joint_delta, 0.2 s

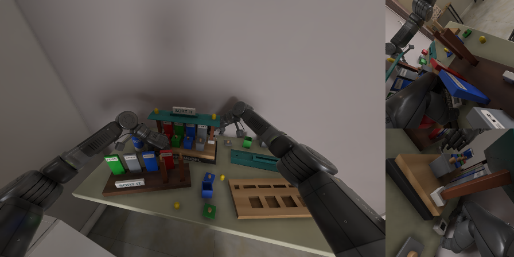R joints 83 15 -64 37 95 -63 -84, 712 -107 42, 40 -2 -91, 4 100 -1, 29, tips 15 16 124, 15 77 125, 7 44 75, -10 40 66, -21 39 60. L joints 70 40 -57 84 98 -78 -64, 532 157 45, 16 -3 -99, 13 99 -1, 29, tips 15 -16 124, 15 -78 126, 6 -44 74, -10 -40 66, -22 -39 59. Torso joints 252. Base. Camera 123 3 498, 81 2 -58, 3 -100 0

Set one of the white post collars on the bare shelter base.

R495495504496502505490501t500500500i500500500m500500500r500500500l500500501 L500500500500500500500501t500500500i500500500m500500500r500500500l500500501 B500500500
